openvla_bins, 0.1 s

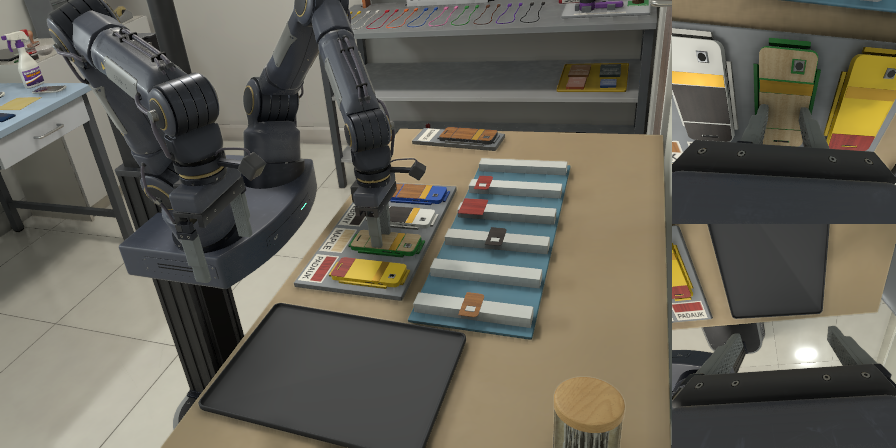R -162 38 953, 14 86 50, -38 51 -77, 110. L 89 21 1301, 14 86 50, -38 51 -77, 39. Base. Camera 712, -14 -86 -50

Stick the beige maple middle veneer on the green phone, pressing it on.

128 128 128 128 128 128 255 128 129 128 128 128 128 90 128 128 128
